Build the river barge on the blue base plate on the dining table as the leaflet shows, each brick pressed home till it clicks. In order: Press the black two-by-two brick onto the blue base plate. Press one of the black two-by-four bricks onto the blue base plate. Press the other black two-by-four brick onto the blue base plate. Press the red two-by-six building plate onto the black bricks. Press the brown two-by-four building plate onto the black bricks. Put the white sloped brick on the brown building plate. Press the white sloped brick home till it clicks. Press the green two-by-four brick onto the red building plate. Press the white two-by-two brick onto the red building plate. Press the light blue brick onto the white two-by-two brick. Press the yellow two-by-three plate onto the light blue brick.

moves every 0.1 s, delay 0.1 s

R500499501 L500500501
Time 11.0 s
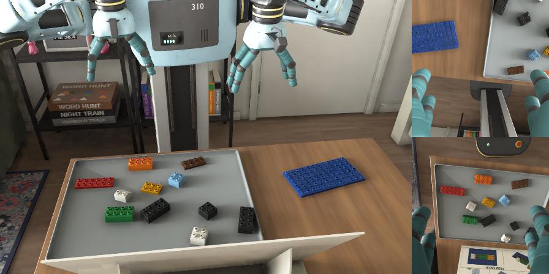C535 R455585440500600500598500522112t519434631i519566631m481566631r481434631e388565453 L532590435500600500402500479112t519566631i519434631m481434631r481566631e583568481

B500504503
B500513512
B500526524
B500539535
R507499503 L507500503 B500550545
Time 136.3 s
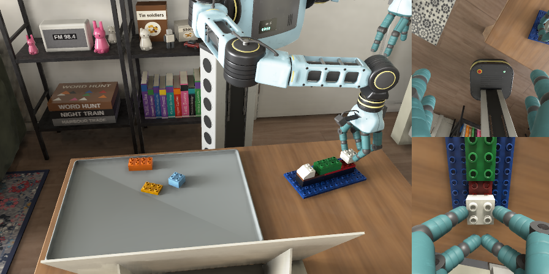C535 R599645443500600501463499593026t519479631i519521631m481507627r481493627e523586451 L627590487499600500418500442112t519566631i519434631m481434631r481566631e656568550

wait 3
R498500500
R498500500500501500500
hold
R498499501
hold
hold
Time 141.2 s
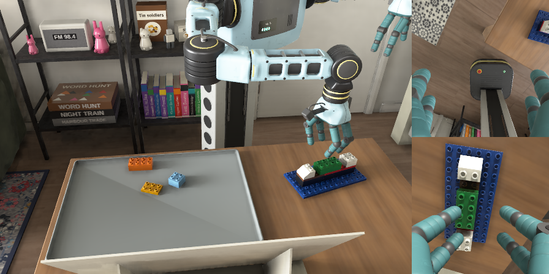C535 R571639440501600498447502585043t519470631i519530631m481529631r481470631e491582447 L627591487499600500418500442112t519566631i519434631m481434631r481566631e656568550

R421504496501488501500
R421503496501488501500
R421503496501487501500
R421503496501487501500
R421503496501487501500
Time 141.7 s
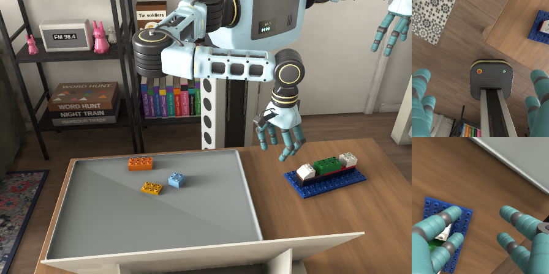C535 R541640438501600499434501575043t519470631i519530631m481529631r481470631e464580457 L627590487499600500418500442112t519566631i519434631m481434631r481566631e656568550

R421503496500487501500
R422503495500488501500
R422503495500488501500
R422503495500488501500
R423503496500488501500
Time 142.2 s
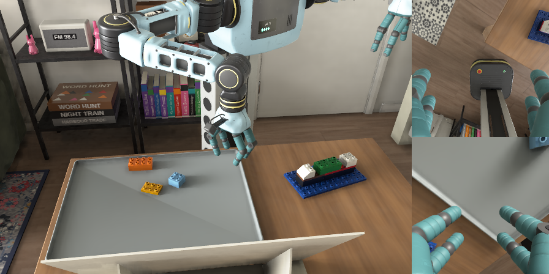C535 R511642435501600499423501563043t519470631i519530631m481529631r481470631e444576476 L627590487499600500418500442112t519566631i519434631m481434631r481566631e656568550

R428505497500488501500
R436508497500489501500e482493537
R454515498500491501500
R472520499500493501500
R487518500
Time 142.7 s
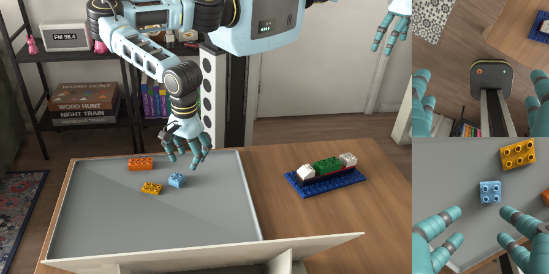C535 R487645433501600500414501551043t519470631i519530631m481529631r481470631e436573489 L627590487499600500418500442112t519566631i519434631m481434631r481566631e656568550

R495511501
hold
hold
hold
hold
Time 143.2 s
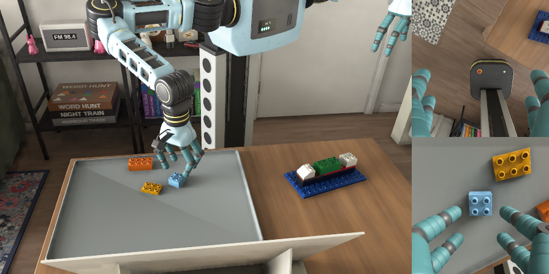C535 R484649433500600500413500549043t519470631i519530631m481529631r481470631e436573489 L627590487499600500418500442112t519566631i519434631m481434631r481566631e656568550

hold
hold
R501499501
R502499501
hold
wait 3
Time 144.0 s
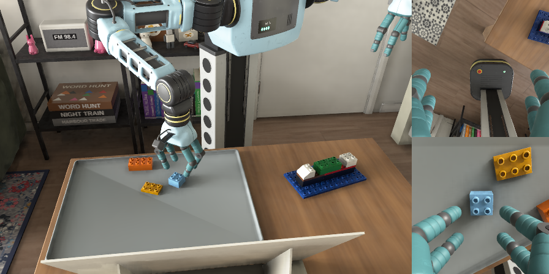C535 R485649433500600500413500549043t519470631i519530631m481529631r481470631e437573489 L627590487499600500418500442112t519566631i519434631m481434631r481566631e656568550

R500506502500499500500
R499514503
R499518503
R499518502t500506500i500494500m500495500r500506500
R500512502t500512500i500488500m500489500r500512500
R500507501t500512500i500488500m500489500r500512500
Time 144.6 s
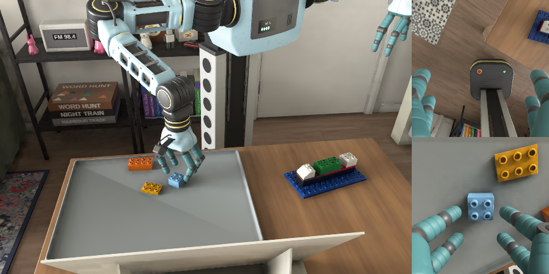C535 R484654433500600500412500548038t519473631i519528631m481527631r481473631e437573488 L627590487499600500418500442112t519566631i519434631m481434631r481566631e656568550

Rt500503499i500495499m500496499r500504499
Rt500505498i500491497m500493498r500507498
Rt500509496i500485494m500488495r500511495
Rt500511496i500484494m500487495r500513495
Rt500512496i500483494m500489496r500511496
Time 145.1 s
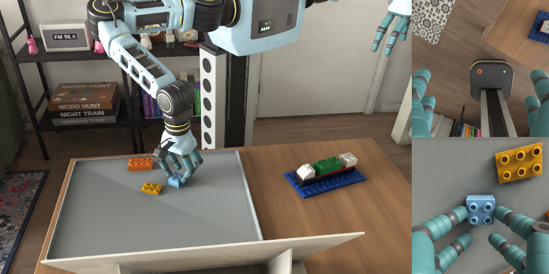C535 R484655433500600500412500548026t519479631i519522631m481513628r481487628e437573487 L627590487499600500418500442112t519566631i519434631m481434631r481566631e656568550

Rt500511497i500483495m500495499
Rr500502500
hold
R500498501
R500489501
R502478501
R510466502500502500500
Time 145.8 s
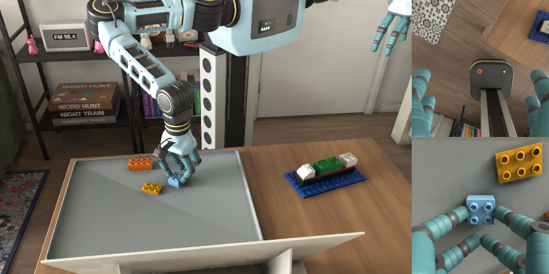C535 R484654433500600500412500548026t519480631i519522631m481507627r481493627e437573488 L627590487499600500418500442112t519566631i519434631m481434631r481566631e656568550

R522461503500505500500
R540467504500509500500
R556477505500511500500
R567486506501512500500
R572491506500512500500
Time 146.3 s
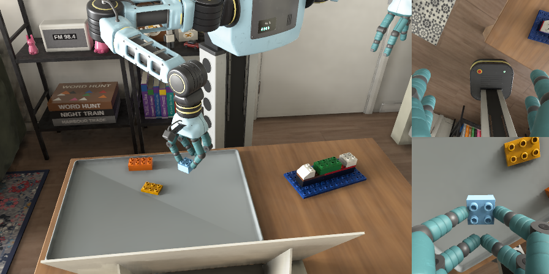C535 R497642434500600500417500556026t519480631i519522631m481507627r481493627e440574481 L627590487500600500418500442112t519566631i519434631m481434631r481566631e656568550

R573493507500512500500
R574493508500512500500
R574493508500512499500
R574494508500512499500e552508453
R574494507500512499500e557507457
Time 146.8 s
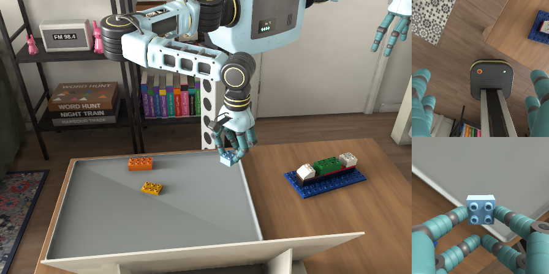C535 R525640436499600500427499568026t519480631i519522631m481507627r481493627e456579462 L627590487500600500418500442112t519566631i519434631m481434631r481566631e656568550

R574493507500511500500
R574493507500511500500
R574493508500512500500
R574493507499512499500
R573493508499512499500
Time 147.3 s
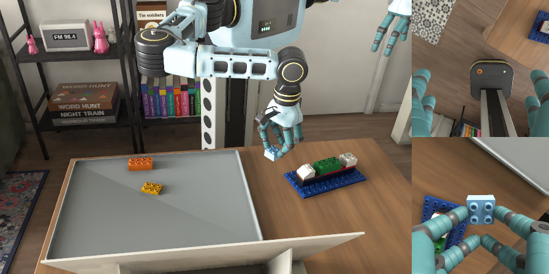C535 R553638439499600501439498579026t519480631i519522631m481507627r481493627e481581449 L627590487500600500418500442112t519566631i519434631m481434631r481566631e656568550

R573494507499512499500
R573494507500512499500
R573494507500512499500
R571495507499511499500
R564499507499510499500
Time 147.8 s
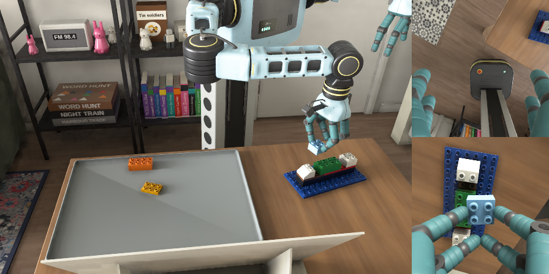C535 R582636441499600502452498588026t519480631i519522631m481507627r481493627e509582447 L627590487500600500418500442112t519566631i519434631m481434631r481566631e656568550

R553505506499509499500
R536512504499508499500
R519517502499506499500
R507515500
hold
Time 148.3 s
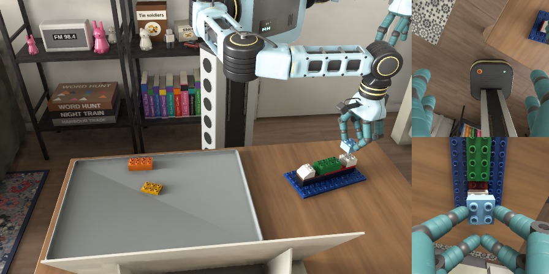C535 R599639443499600501462498592026t519480631i519522631m481507627r481493627e523583450 L627591487499600500418500442112t519566631i519434631m481434631r481566631e656568550

hold
hold
hold
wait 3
R498500500
hold
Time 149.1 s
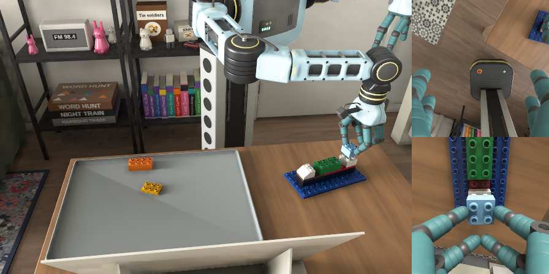C535 R599640443499600501463499593026t519480631i519522631m481507627r481493627e523584450 L627590487499600500418500442112t519566631i519434631m481434631r481566631e656568550

Rt500510497i500482493
hold
hold
R499501500500501500500
R499503500
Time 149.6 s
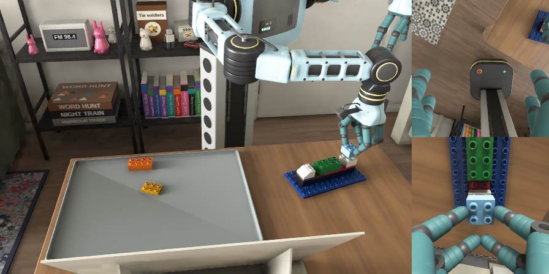C535 R599641443499600501463499593026t519479631i519522631m481507627r481493627e523584450 L627590487499600500418500442112t519566631i519434631m481434631r481566631e656568550

R499505500
R499505500
R499505501
R500504501
R500503501
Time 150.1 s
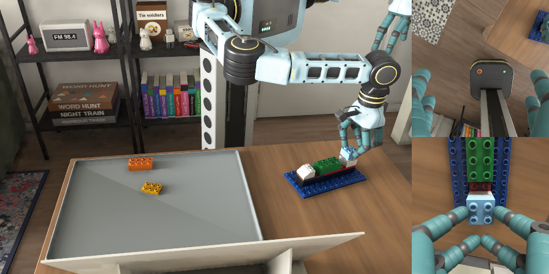C535 R599643442499600501463499593026t519479631i519522631m481507627r481493627e523585450 L627590487499600500418500442112t519566631i519434631m481434631r481566631e656568550

hold
hold
R499504501t500513496i500479492m500495498r500505498
R499506501500501499500t500519493i500470486m500486493r500514493
R499508501t500520492i500468484m500485491r500515491
R499509501t500522492i500467484m500485491r500516491
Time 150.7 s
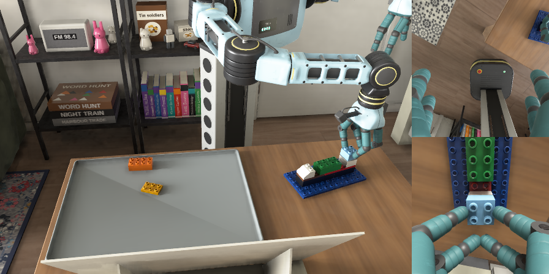C535 R599643442499600500464499593025t519480630i519521630m481505626r481494626e523585450 L627590488499600500418500442112t519566631i519434631m481434631r481566631e656568550

R499509501m500485491
hold
hold
R499502501
R499499501t500517495i500474490m500489494r500512494
R499498501t500506498i500491497m500496498r500504498
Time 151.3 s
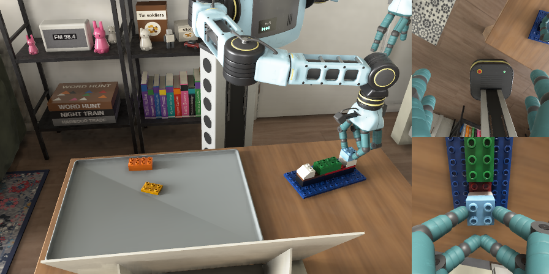C535 R599644442500600500464500593025t519480630i519521630m481505626r481494626e523585451 L627590488499600500418500442112t519566631i519434631m481434631r481566631e656568550

Rt500499500i500501500m500501500r500499500
Rt500497500i500503500m500503500r500497500
Rt500495500i500504500m500505500r500495500
Rt500490500i500510500m500516503r500484503
Rt500491500i500507500m500518504r500482504
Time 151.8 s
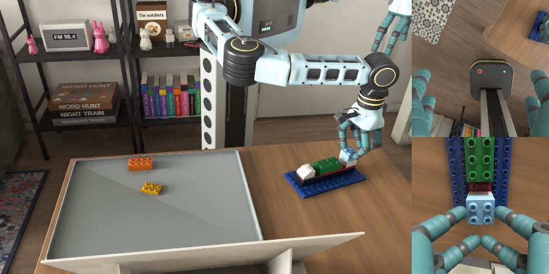C535 R599644442500600501464499593033t519476631i519525631m481509626r481490627e522585450 L627590487499600500418500442112t519566631i519434631m481434631r481566631e656568550

Rt500496500i500503500m500517504r500484504
Rr500490502
Rt500502500m500506501r500494501
hold
R499498501
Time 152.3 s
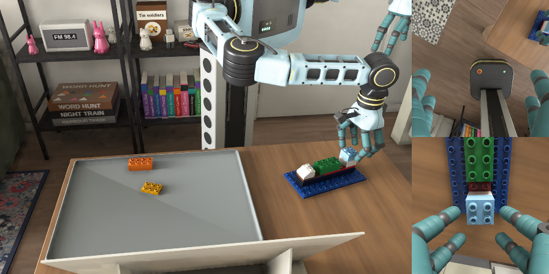C535 R599644442500600501464499593043t519470631i519530631m481528631r481472631e522585450 L627590487499600500418500442112t519566631i519434631m481434631r481566631e656568550

R500497501
R500495501m500501500r500499500
R500495500
R499496500
hold
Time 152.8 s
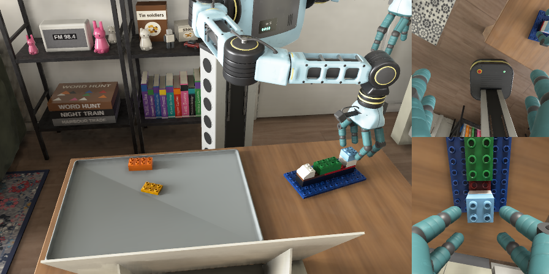C535 R599642442500600501464499593043t519471631i519530631m481529631r481471631e522585450 L627590487499600500418500442112t519566631i519434631m481434631r481566631e656568550

R499498501
hold
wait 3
Rt500494502i500505502m500506502r500494502
Rt500483503i500517503m500518503r500483503
Rt500474502i500529502m500529502r500471502
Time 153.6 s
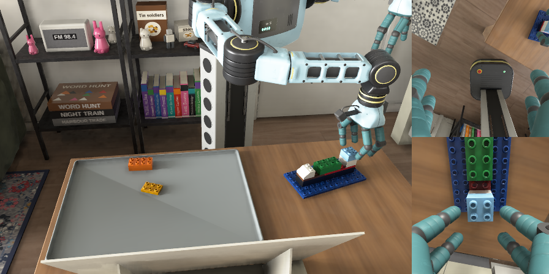C535 R599642442500600501464499593053t519465633i519534632m481534632r481466633e522585450 L627590487499600500418500442112t519566631i519434631m481434631r481566631e656568550

Rt500470499i500531499m500531499r500469499
Rt500478497i500523497m500523497r500477497
hold
hold
hold
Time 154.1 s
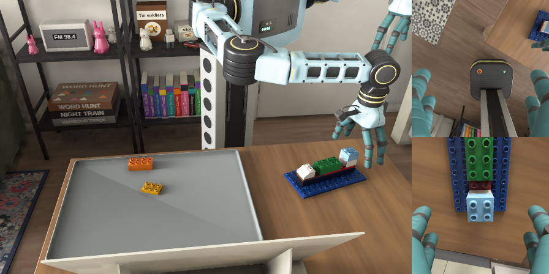C535 R599642442500600501464499593112t519434631i519565631m481565631r481435631e522585450 L627590487499600500418500442112t519566631i519434631m481434631r481566631e656568550

R498488500t500506500i500494500m500494500r500505500
R494478500500501500500t500512500i500488500m500488500r500512500
R479473498500504500500t500512500i500488500m500488500
R461477495500506500500t500511500i500489500m500489500r500511500
R444487493500508500500t500512500i500489500m500489500r500510500e446493489
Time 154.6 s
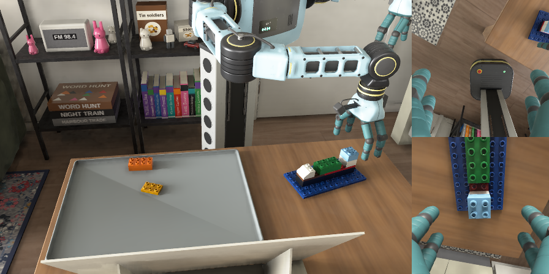C535 R594636442500600500467500594090t519447631i519553631m481553631r481446632e517582449 L627591487499600500418500442112t519566631i519434631m481434631r481566631e656568550

R433496491500509501500t500512495i500488496m500489496r500511498
R427502490500510501500t500511489i500489491m500489491r500511493
R424506490500510501500t500516482i500485485m500486485r500512487
R424506490501510501500t500514485i500485484m500484484r500516483
R424506491501510501500t500511489i500488486m500487486r500513485
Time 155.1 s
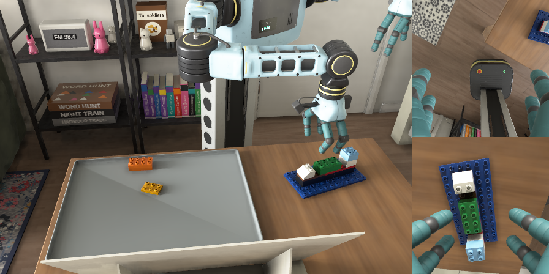C535 R568635437501600500479501598048t518469615i519534619m481534619r481464621e491581447 L627590487499600500418500442112t519566631i519434631m481434631r481566631e656568550

R424506491501510501500t500504496i500495494m500494494r500510490
R424506491500510501500t500502498i500497496m500497496r500504495
R424506491500510501500i500499500m500499500r500501500
R424507491500510501500t500504498i500494498m500494498r500505499
R424506490501510501500t500501499i500498499m500498499r500502499
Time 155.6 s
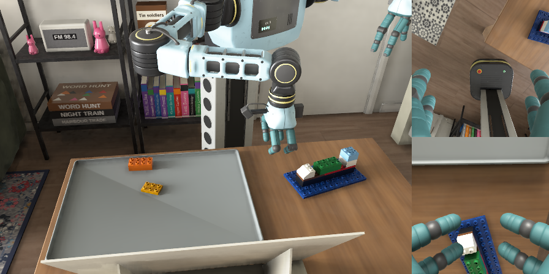C535 R539638433501600500492501600036t519474610i519527612m481526612r481474612e465580456 L627590487499600500418500442112t519566631i519434631m481434631r481566631e656568550

R424506490501510501500t500503499i500495498m500495498r500505497
R425506490500510501500t500498501i500502499m500502499r500498499
R425506491500510501500i500502500m500502500
R425505491500510501500e464490541
R425505491500509501500e468491541
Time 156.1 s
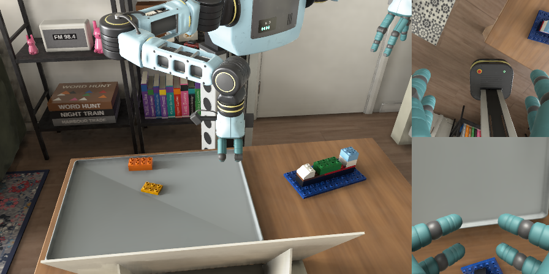C535 R510641429501600500505500600035t519474611i519526611m481525611r481474610e447576472 L627590487499600500418500442112t519566631i519434631m481434631r481566631e656568550

R425505491500509501500e474494539
R425505491500510501500
R426506491500510501500
R427507491500510501500
R434512492499509501500
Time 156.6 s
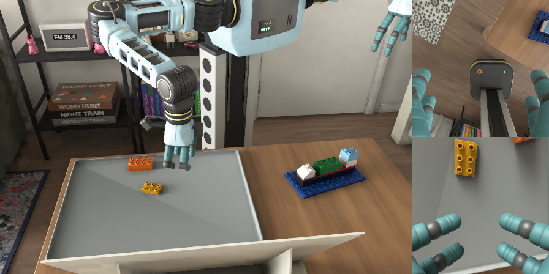C535 R481643425501600501518499598036t519474611i519526611m481526611r481474610e438573486 L627590487499600500418500442112t519566631i519434631m481434631r481566631e656568550

R445518494499508501500
R463525496499507501500
R480527498499505501500
R492520500
R498511501500502501500
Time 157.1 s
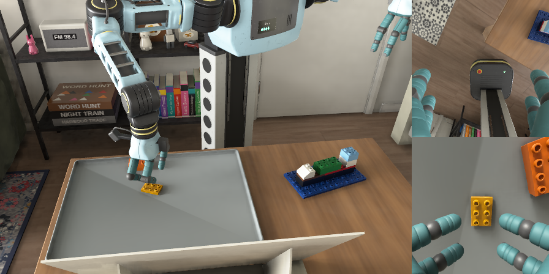C535 R467652422500600500527500596036t519474611i519526611m481526611r481474610e437572489 L627590487499600500418500442112t519566631i519434631m481434631r481566631e656568550

hold
hold
hold
R500499501499500500500
hold
R500503502
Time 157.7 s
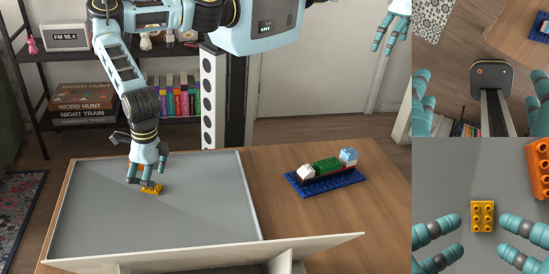C535 R466653422500600500528500596036t519474611i519526611m481526611r481474610e437572488 L627590487499600500418500442112t519566631i519434631m481434631r481566631e656568550

R500509503
R501516504500501500500e501505496
R500522503
R500523502
R500521502499501500500
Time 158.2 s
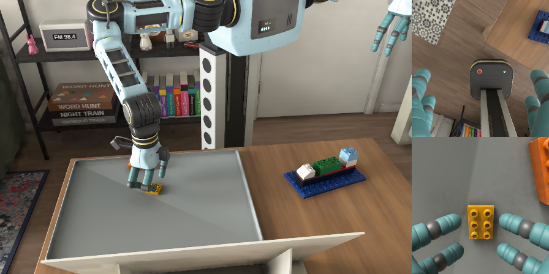C535 R466659423500600500528500596036t519474611i519526611m481526611r481474610e437573487 L627590487499600500418500442112t519566631i519434631m481434631r481566631e656568550

R501515501
hold
R500503501
hold
Rt500503499i500497499m500497499r500504499
